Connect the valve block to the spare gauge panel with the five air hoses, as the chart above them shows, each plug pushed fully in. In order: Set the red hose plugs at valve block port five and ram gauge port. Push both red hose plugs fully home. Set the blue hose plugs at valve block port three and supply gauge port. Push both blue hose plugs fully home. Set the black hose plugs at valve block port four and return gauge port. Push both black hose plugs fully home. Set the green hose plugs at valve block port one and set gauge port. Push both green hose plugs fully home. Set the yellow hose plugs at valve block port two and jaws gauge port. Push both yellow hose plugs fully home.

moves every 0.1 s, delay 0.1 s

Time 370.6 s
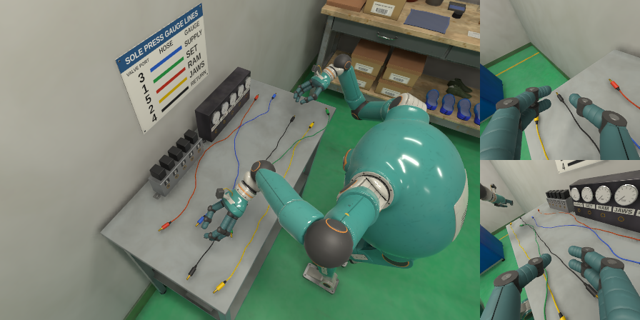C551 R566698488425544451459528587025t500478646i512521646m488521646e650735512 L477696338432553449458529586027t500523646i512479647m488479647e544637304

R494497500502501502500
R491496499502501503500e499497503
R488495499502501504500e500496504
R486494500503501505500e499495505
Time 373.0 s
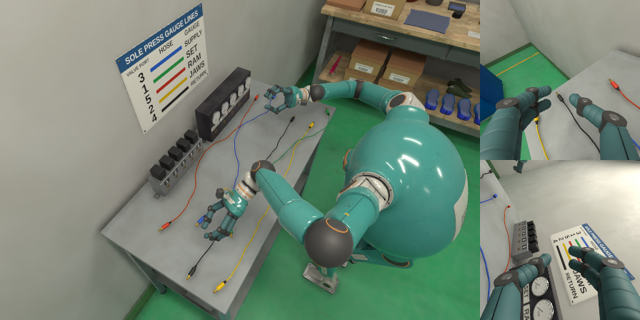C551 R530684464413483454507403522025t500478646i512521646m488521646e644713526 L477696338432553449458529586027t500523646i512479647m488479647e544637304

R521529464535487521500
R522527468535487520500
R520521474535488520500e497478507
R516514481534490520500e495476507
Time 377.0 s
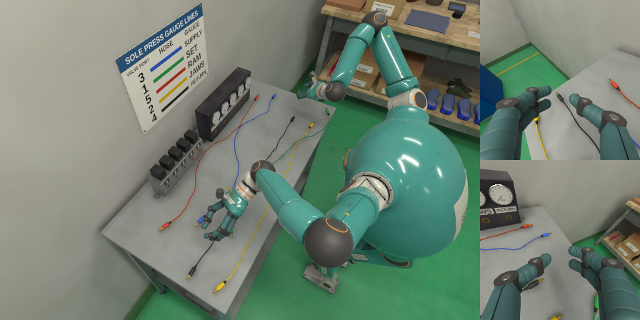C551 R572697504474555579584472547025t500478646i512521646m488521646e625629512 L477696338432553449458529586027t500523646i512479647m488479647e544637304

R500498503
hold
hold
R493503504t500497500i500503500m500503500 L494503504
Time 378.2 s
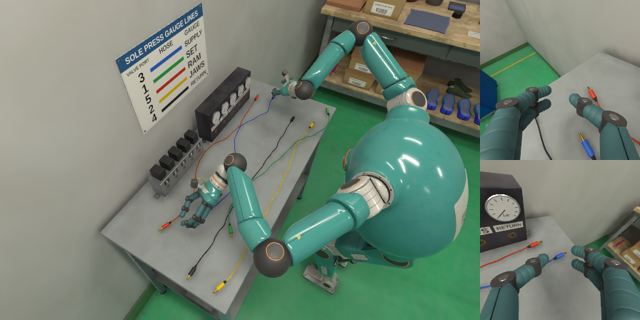C551 R545706521474553581584471546033t500474646i512525646m488525646e615637511 L455707353433553449457529586027t500523646i512479647m488479647e521676311

R454519526 L461519525e483509531
R459518523 L465518518e487509527
R467520518 L472520509
R477517512501500501500 L480518501
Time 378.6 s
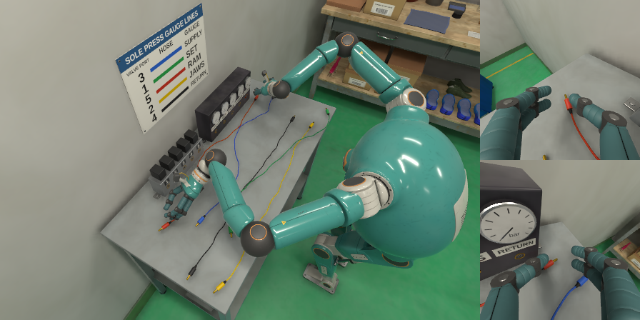C551 R526715532475553581584471546034t500474646i512525646m488525646e604648509 L440715363433553448457529586027t500523646i512479647m488479647e513682325

R486514507 L488514497
R492509504 L495508496
R497504501 L499503498
hold
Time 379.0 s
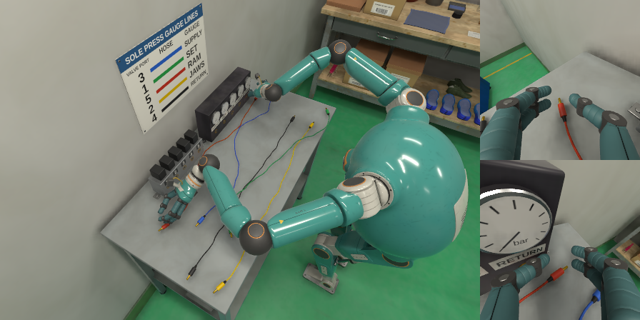C551 R521720535474552581584471545032t500476645i512525646m488525646e599654507 L435720361432552449457529586027t500523646i512479647m488479647e512685328

Rt500497500
Rt500497501
Rt500496501
hold
R500503501500501500500t500496501 L499503499
R500506501499502500500t500495501 L499507498
R501511501499504500500 L500511497
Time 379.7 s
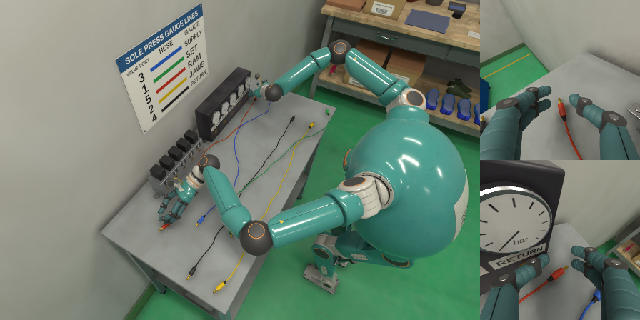C551 R521721535475552581585471545033t500475645i512525646m488525646e599655506 L435721361432552449457529586027t500523646i512479647m488479647e512686327

R502514501500506500500 L500513497
R502516502500506500500t500496501 L500515497
R501516502500505500500 L500516497
R501515501500504500500 L500516497
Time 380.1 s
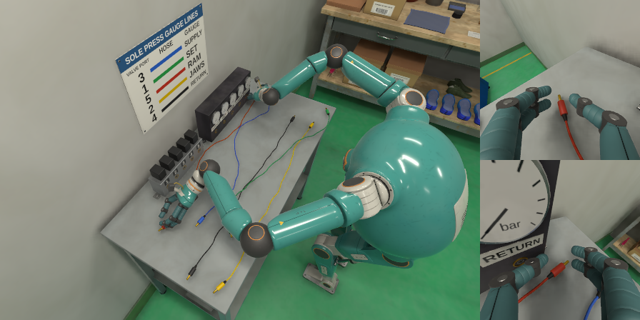C551 R522726535480553583587471539035t500473645i512525646m488525646e596659505 L435726360432552449458529586027t500523646i512479647m488479647e512687327

R501515500 L500516498
R501514501 L500514500
R500510501t500499500 L500510500
R501508501 L500507499
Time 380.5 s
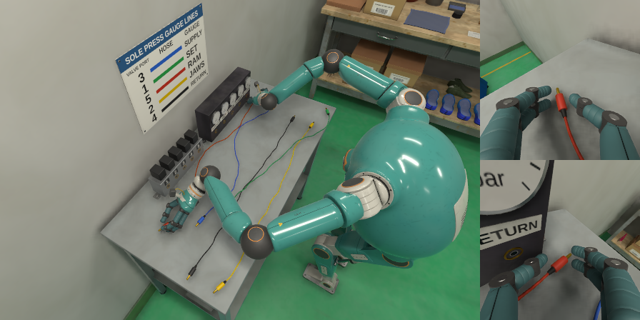C551 R522732536483552584589472536035t500473645i512525646m488525646e594663504 L435733359431552449457528586026t500522645i512479647m488479647e513690327

R501508501
Rt500498501
Rt500498501
hold
Lt500502501
Lt500501501i500498500m500501500
Lm500519495
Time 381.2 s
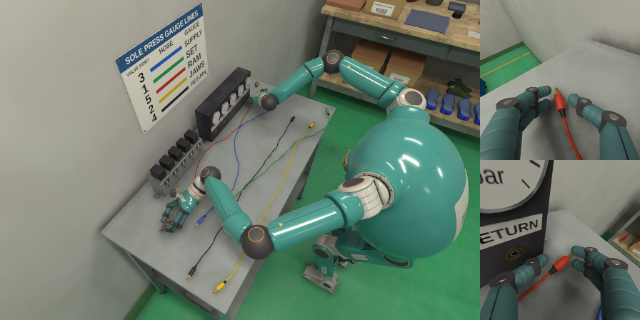C551 R522732536482552584589473536034t500474645i512525646m488525646e594664504 L435733359431552449457527586025t500521645i512479647m488479647e513690326

Rt500498502 Lt500484499m500520493
Lt500479496m500520493
Lm500516493
Lt500485495m500519491
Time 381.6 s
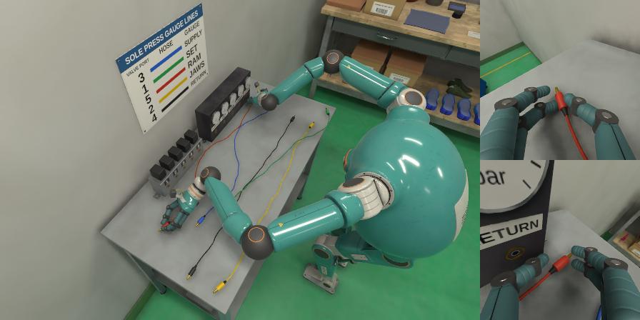C551 R522732536482552584589473536033t500474646i512525646m488525646e594664504 L435733359431552449457528586012t500513646i512477647m488491643e513690326

Lm500520490
hold
hold
Rt500497500
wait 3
Rt500498500i500499500m500499500
Rt500499500i500498500m500485499
Rt500512500m500480495
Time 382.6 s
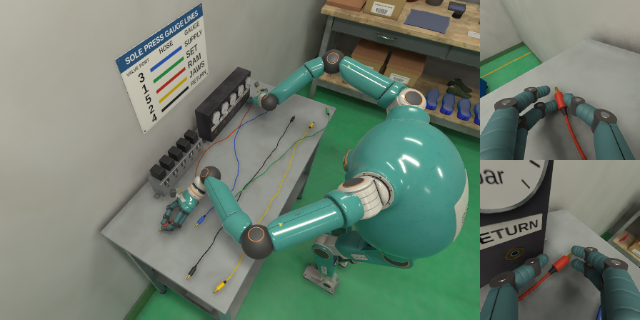C551 R522732536482552584589473536034t500474645i512525646m488525646e594664504 L435733359431552449457528586012t500513646i512477647m488491644e513690327

Rt500519499m500480494
Rm500483493
Rt500511499m500483493
Rt500511498m500482492
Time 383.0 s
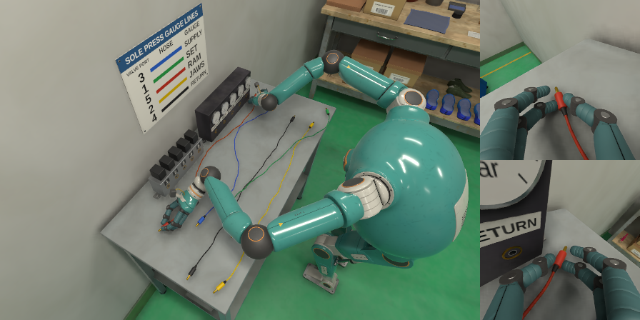C551 R522733536483552584589472536014t500485646i512523646m488509643e594664504 L435733359431552449457528586012t500513646i512477647m488491644e513690327

Rt500513498
Rt500514497m500482491
hold
hold
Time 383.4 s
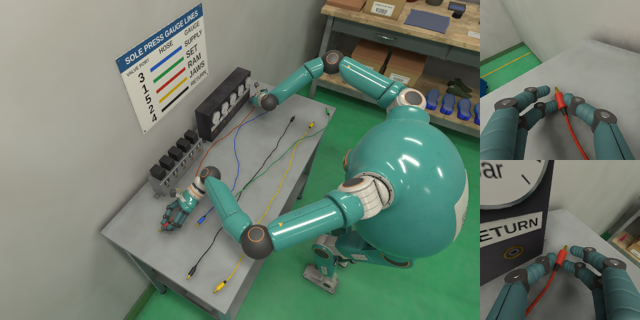C551 R522732536483552584589472536012t500487648i512523646m488509644e594664504 L435733359431552449457528586012t500513646i512477647m488491644e513690327

Rt500512496
hold
R501505501 L500505500
R501499501 L500500500
R501492500 L501492500
R499482497 L502482502
R499475494 L504474504
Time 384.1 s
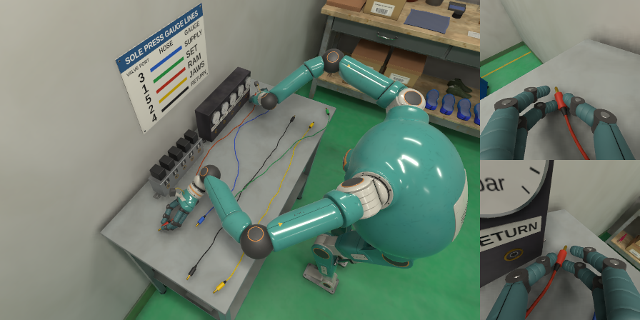C551 R522730536483553583589471536012t500487648i512523646m488509644e595663504 L435731359432552449458529586012t500513646i512477647m488491644e513689326

R499475491 L505475508
R498479489 L506479509
R498488493 L504488507
hold
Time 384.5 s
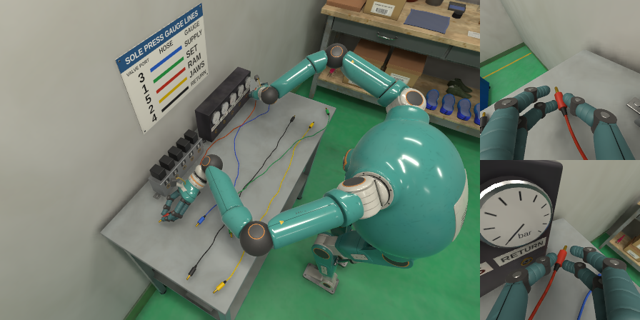C551 R522720532483553583589471536012t500487648i512523646m488509644e596656503 L438720363432552449458529586012t500513646i512477647m488491644e512685327

hold
hold
hold
R500498495500497500500 L505496505500504500500
R501495489500493500500 L511493512500508500500
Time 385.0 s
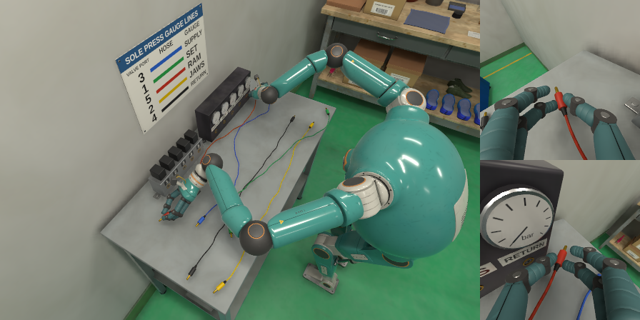C551 R522720531483553583589471536012t500487648i512523646m488509644e596656503 L438720363432552449458529586012t500513646i512477647m488491644e512685327

R502493481500489500500 L519491521500513500500
R502493475500486500500e511483504 L526493530500517499500
R500494470500483500500e510482502 L530495538500521499500
R499496467500481500500 L531499543500523499500
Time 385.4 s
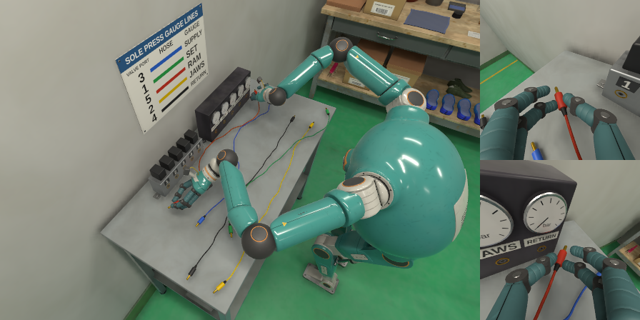C551 R521716520465553577578471555012t500487648i512523646m488509644e600649505 L449716377421553469483529594012t500513646i512477647m488491644e513682323

R498499465499480500500 L532500545500524499500
R497500465499480500500 L532501545500525499500
R497500465500480500500 L531501545500524499500
R496500465500480500500 L531501545500524499500
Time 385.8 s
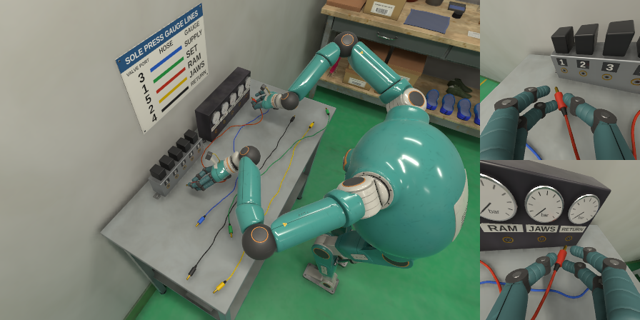C551 R520716506445553565561472574012t500487648i512523646m488509644e603646506 L461717396416554496514529595012t500513646i512477647m488491644e513682323

R494502466500480500500 L531501545500525499500
R492504469500481500500 L529501545501524499500
R485508477500481500500e500503502 L522504547501524499500e496504510
R478512488500481500500 L513508546501523499500e496505511
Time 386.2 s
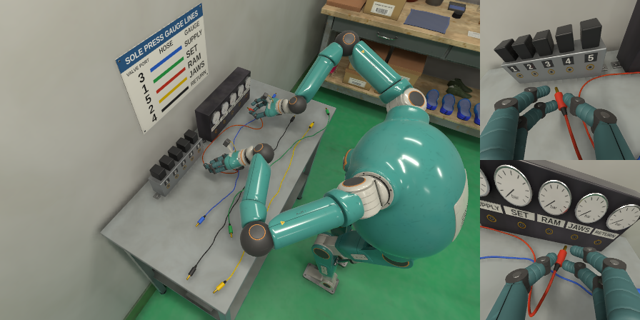C551 R515718491427553543533471590012t500487648i512523646m488509644e604646507 L475717420422555531552528581012t500513646i512477647m488491644e512685328

R477513499500483500500 L497512537500520500500
R481511506499486500500 L484514526500517500500
R487507507499490500500 L482512515501512499500
R492506506500494500500 L486509507501508499500
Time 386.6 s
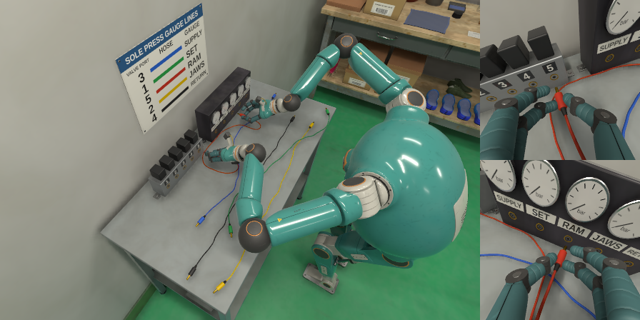C551 R506723491420554527513472595012t500487648i512523646m488509644e605651511 L472723433433556549571528565012t500513646i512477647m488491644e511687330

R496503503 L491504502
R499501501500499500500
hold
hold
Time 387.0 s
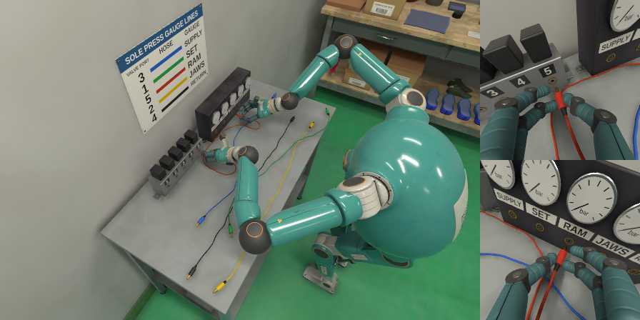C551 R505723492419554524510472595012t500487648i512523646m488509644e606651511 L470724433435556552573527562012t500513646i512477647m488491644e511687329

hold
R497501502500500501500 L496501501500500501500
R494501504 L492502503501500502500
R493502504501500501500 L491503504
R494501504 L491502504501500501500
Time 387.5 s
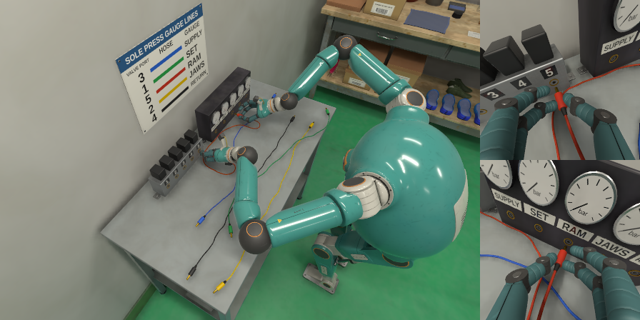C551 R504724493419553524510472595012t500487648i512523646m488509644e605652512 L468724434434554552573528563012t500513646i512477647m488491644e511688329

R496500503 L494501503
R497500501 L497500501
R498501501 L498499501
R497500502 L497500502
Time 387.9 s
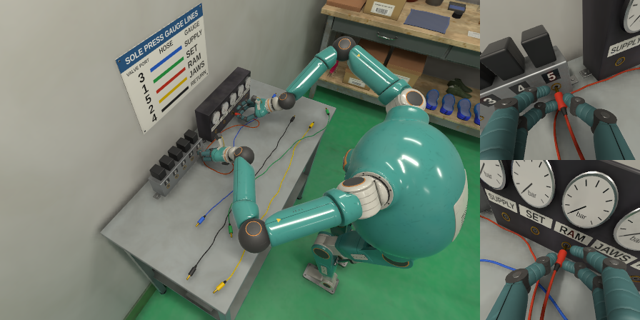C551 R502724494418552525510471595012t500487648i512523646m488509644e604653511 L465725435434553552572528563012t500513646i512477647m488491644e511689331

R497500502 L497500502
R496500502 L496500502
R496500502e497499497 L495500502
R496500503e497499497 L494500503
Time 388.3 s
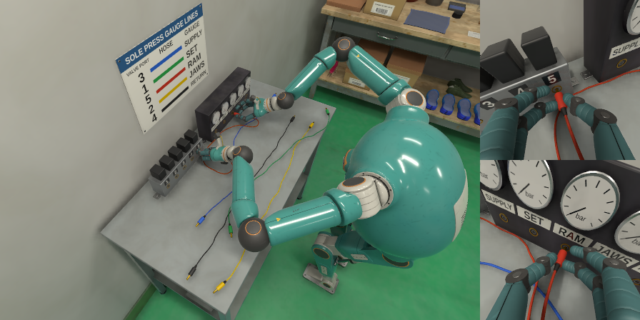C551 R500724495418552525510471595012t500487648i512523646m488509644e604653510 L464725436434554552573528563012t500513646i512477647m488491644e511689332

R494501503e498500498 L494501503
R493501504 L493501504
Li500498501
Li500494503
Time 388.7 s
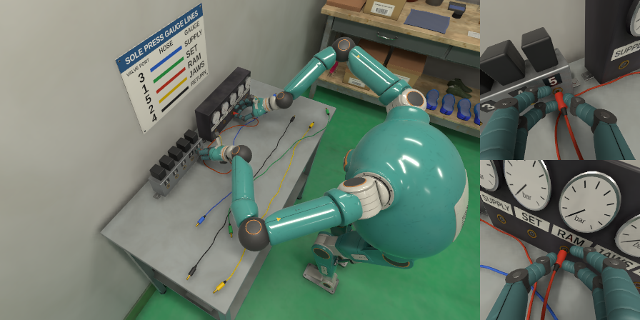C551 R499724496418552525510471595012t500487648i512523646m488509644e603654510 L463725436434554552572528563010t500513646i512480645m488491644e511690332

L495501503i500490504
Li500489504
Rt500509497m500486493 Lt500490496i500491503m500515493
R498501501t500503499m500495498 L496501502t500496499i500497501m500505498
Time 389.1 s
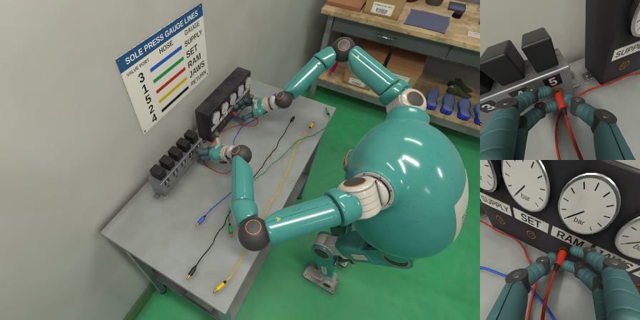C551 R499724496418552525510471595012t500487648i512523646m488509644e603653510 L463725436434553552572528563010t500513646i512480645m488491644e511690332

R499501501t500499500i500501500m500501500 L498501501t500501500i500499500m500499500
R499501501t500498500i500503500m500502500 L498501500t500502500i500498500m500498500
R499501500t500497499i500504500m500504500 L499501500
R500501498503501499500i500502500 L501502500497501502500
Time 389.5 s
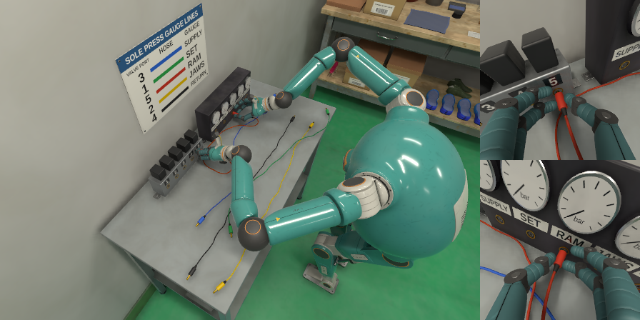C551 R499724496418552525511471595017t500484648i512525646m488511644e603654510 L463725436434553552572528563014t500516647i512480645m488489644e511690332

R503502497506502497500i500499500 L504502499494501504500
R505503495508502495500t500497500i500498500m500501501 L508503497492501505500i500498501
R506503494509502495500t500496500i500496500 L510504496491502505500i500501500
R505503495509502495500t500497499i500495500m500501501 L509503497491502505500i500503500
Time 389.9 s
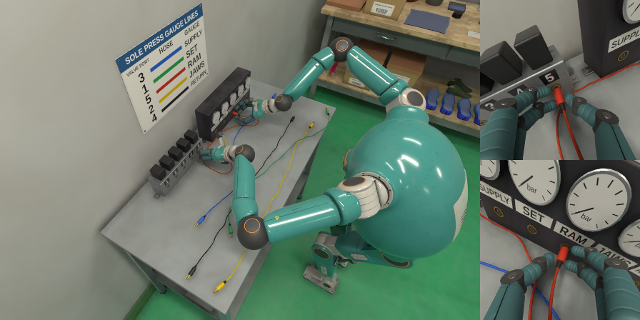C551 R500725495422554532511462592020t500482647i512524646m488514645e600652507 L465726435431554548571538559015t500516647i512478645m488488644e510689333

R503502496507502496500i500494500 L507502497493501504500i500506500
Rt500501499i500494500m500501501 L504501498496500502500t500503499i500506500m500499501
R501501499501500499500t500502499m500502501 L501500499499500501500i500504501m500497502
Lt500502499i500501501m500496502
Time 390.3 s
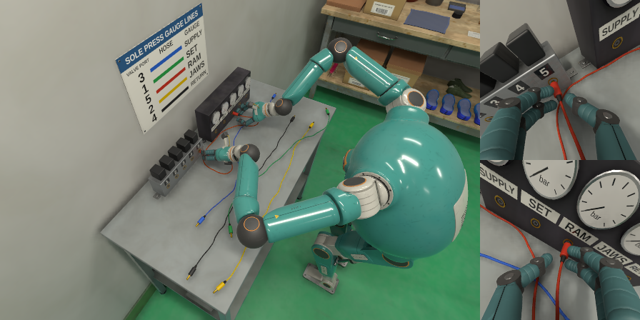C551 R502726493425554538511454588019t500480646i512518646m488515646e597650502 L468726434429554545570547554014t500517646i512484645m488488645e510689334

R500500500
Lt500489499i500501501m500508500
hold
hold
Li500501500
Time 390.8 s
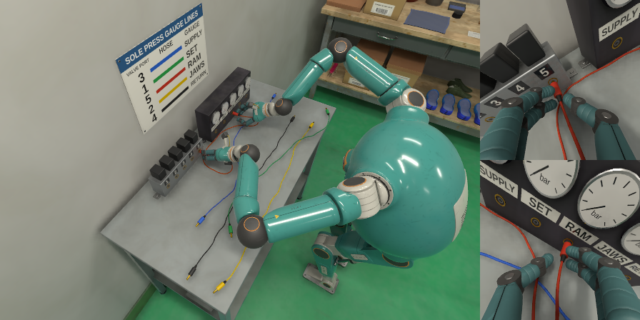C551 R502726493425555538511453588017t500482646i512517646m488516646e597650502 L468726434429554545570547554006t500511645i512485647m488490646e510689334

Lt500496499m500504499
Lt500495498m500506497
Lt500494497m500507496
Lt500493497m500509495
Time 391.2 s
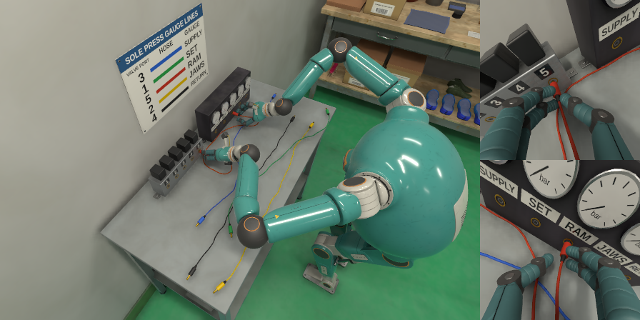C551 R502726493425554538511454588017t500482646i512517646m488516646e597650502 L468726434429554545570547554002t500508645i512485647m488492646e510689334

Lt500493497m500510495
Lt500493497m500511495
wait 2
Rt500511499i500498500m500490499
hold
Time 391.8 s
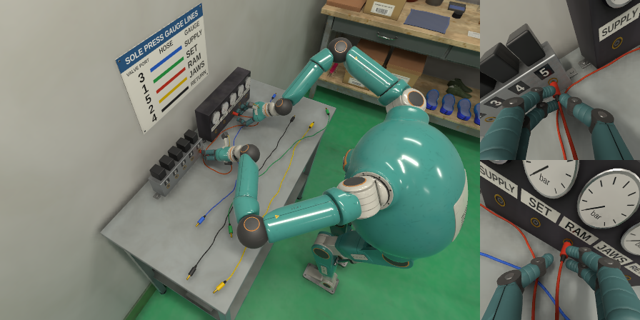C551 R502726493425555538511454588014t500484646i512516646m488514646e597650502 L468726434429554545570547554001t500507645i512485647m488493645e510689334

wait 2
Rt500502499
Rt500503499m500496499
Rt500504499i500498501m500495499
Rt500505498m500494498
Rt500505498
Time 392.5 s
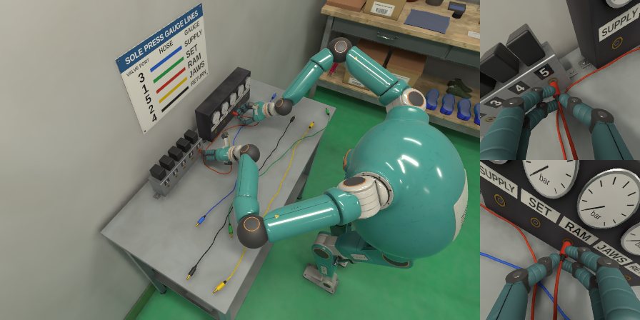C551 R502726493425554538511454588002t500492645i512515647m488507646e597650502 L468726434429554545570547554001t500507645i512485647m488493645e510689334

Ri500497499
hold
hold
R496500502 L495500503
R492499505 L491499505
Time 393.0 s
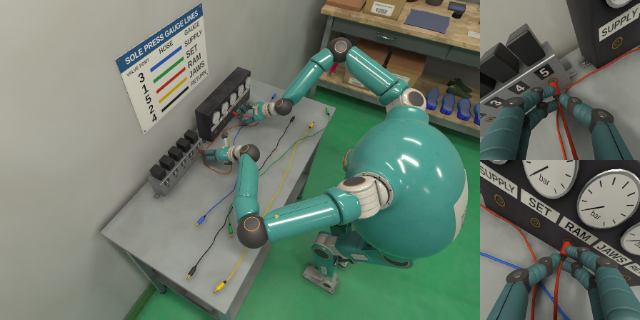C551 R502726493425554538511454588001t500493645i512515647m488506646e597650502 L467726434429554545570547554001t500507645i512485647m488493645e510689334

R489499507e497499496 L488498506
R488499508t500501500i500499499m500503501 L485499507t500499500m500500501
R488498509t500502499i500499498m500506502 L485499507m500498503
R487498509t500504499i500499498m500510504 L485499507t500496499m500495504
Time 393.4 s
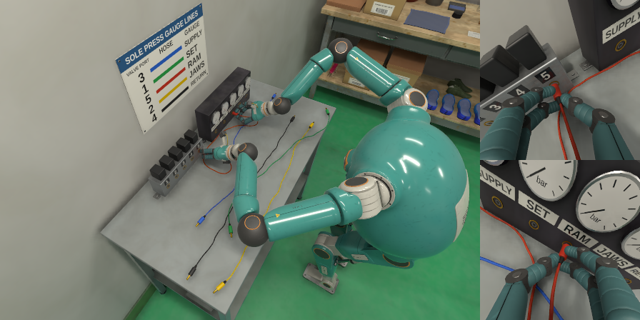C551 R500726494425555537510454588000t500491645i512515647m488502644e597650501 L466726435430555545570546554002t500510645i512485647m488496644e510689335

R487497510t500506498m500515506 L487498506t500492497m500493505
R487497510501501502500t500508497i500499500m500518507 L487498506t500488496m500490506
Rt500510497i500499501m500520507 Lt500485494m500488506
hold
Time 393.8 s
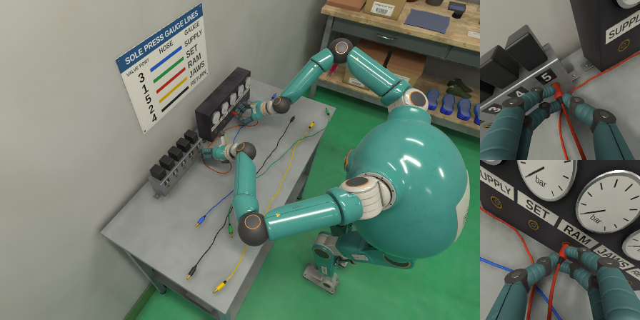C551 R500726494426556537510454588000t500491645i512515645m488502643e596650501 L465726436430556545571546554003t500511646i512485647m488497644e510689336

Rt500502500i500499501m500505503 L486498506
Rt500502499m500507505
Ri500497500m500508505
R486497511t500505498i500497500m500510506 L485497507
R485497511t500508498i500499500m500514507 L484496508
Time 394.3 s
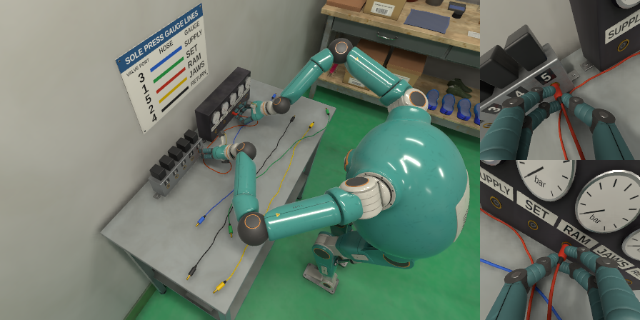C551 R500726494426556537510454588001t500490645i512514647m488501643e596650501 L465726436430556545571546554003t500510646i512485647m488496645e509689336

R484496511t500511496i500500499m500517507
L483495509t500496498m500496501
R484496512 Lt500493497m500494502
R484496512t500504499m500508504 Lt500490495m500490503
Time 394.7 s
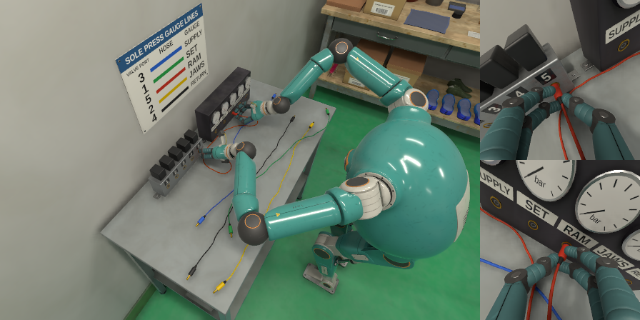C551 R500726494426556537510454588000t500491645i512515647m488502643e596650501 L465726436430556544571546554003t500511646i512485647m488497644e509689337

Rt500505499m500513506 Lt500485494m500486506
Rt500507498i500499500m500515507 Lt500482493m500484507
Rt500510497m500517507 Lt500479492m500485507
Rt500512497m500520508 L485495507
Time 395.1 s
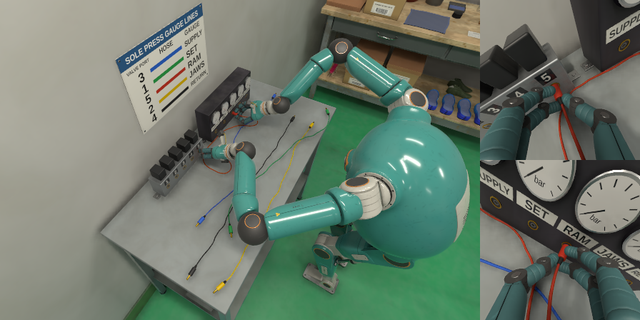C551 R500726494426556537510455589001t500490645i512515646m488501643e596650501 L465727436430556544571546553003t500510645i512485647m488496643e509689337

Rt500514496m500522507 L492496504
R483495513 L498498501
Rt500501499m500504503 L502499499
R484494514t500500498i500496499m500505505 L503499498t500503499i500503499m500504500e500494497
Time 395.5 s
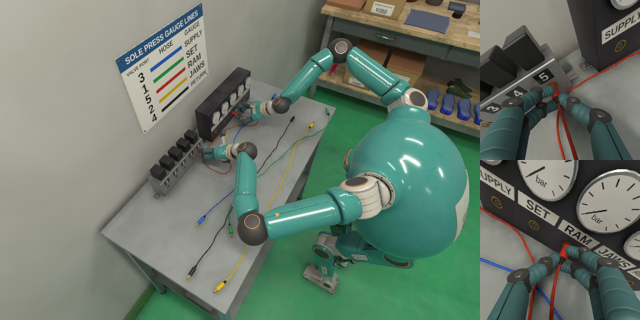C551 R500726494426556537510455589000t500493645i512517647m488504643e596650501 L466727436430555545571546554001t500505645i512484647m488491646e509690336

Rt500501497i500494499m500503505 L501499498t500508499i500506497m500511497e500495497
Rt500505496m500506505 Lt500513500m500518493
Rt500510495i500499500m500512506 L499501500t500511500i500501500m500515494
R486494508t500515495i500502500m500518507 Lt500501501i500498501m500512495
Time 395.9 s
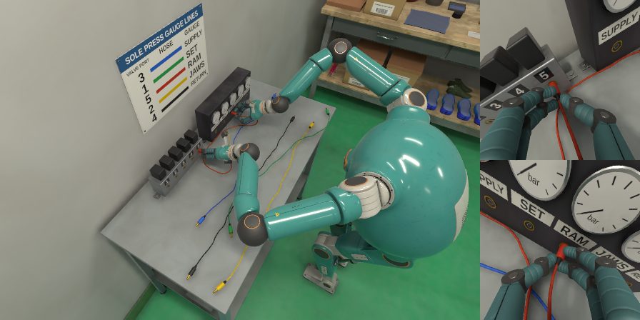C551 R499726496426556537510454588001t500487645i512512646m488499642e596650501 L467726435429554545570547554004t500512644i512488645m488495646e510689335

Lt500495501m500510496
Lt500493501m500509496
Lt500495500
R486493509
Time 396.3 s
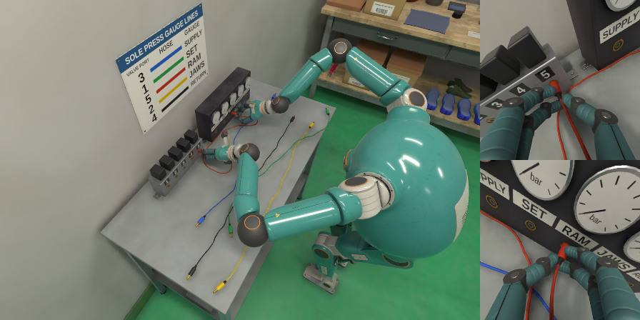C551 R499726495426556537510455589001t500490645i512515647m488502643e596650501 L467726435429554545570547554002t500511646i512486646m488498645e510689335

R492494505
R499496499 L498502502t500497499
R503497496
R504497495m500501501 L499500502t500494498
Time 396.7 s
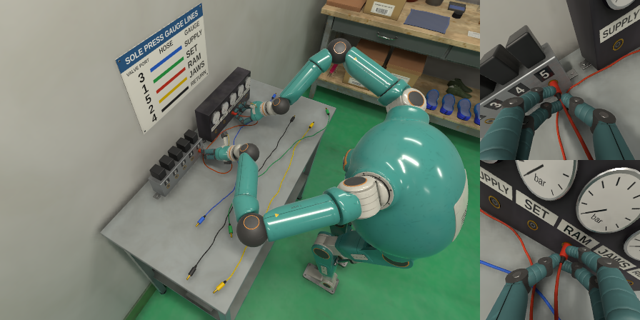C551 R500726494426555538511454588001t500494644i512517647m488507646e596650502 L467726435429554545570547554001t500510646i512486646m488499644e510688335

R504497497t500509496i500495499m500497499 Lt500491497
Rm500488495 Lt500489496
R501499500i500499500m500487494 Lt500487495
Rm500488495 Lt500486494
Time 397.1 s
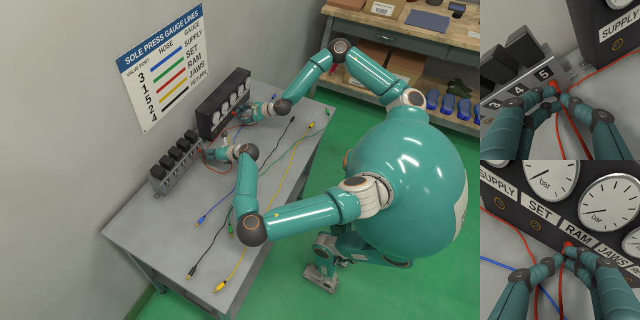C551 R501726493425554538511454588000t500497643i512514646m488511648e597650502 L467726435429555545570546554000t500508645i512486646m488499645e510689335

Rt500495501i500498500m500501499 Lt500498499i500503501m500495501
Rt500479503i500507500m500511499 L501495499500497500500t500517500i500494500m500478502
Rt500475502i500508500m500513498 L505490497501493501500t500521501i500492500m500473502
R503496498500503500500t500483501i500507500 L511483491502488501500i500493499m500473501
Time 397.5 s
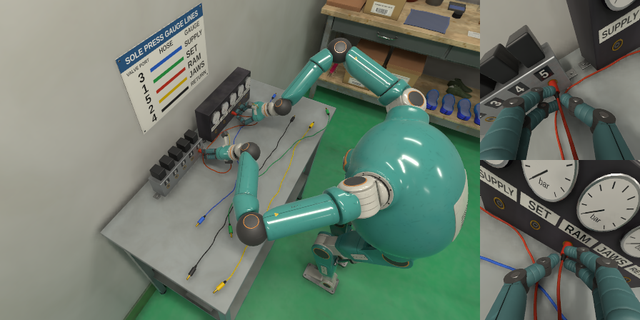C551 R501725493425554538511454588013t500485645i512516647m488515647e597650502 L468725435428554543568546556010t500514645i512484647m488489646e510688335

R507491496500508501500t500496500m500504500 L515481483502483500500t500505500i500496500m500491500
R514484495499515502500t500503500m500500501e496487487 L513483473503478501500t500498500i500499500m500502500
R522481498499521502500e497484486 L508489464503475501500m500507500
R527483509499525503500e497488488 L502495459503474501500
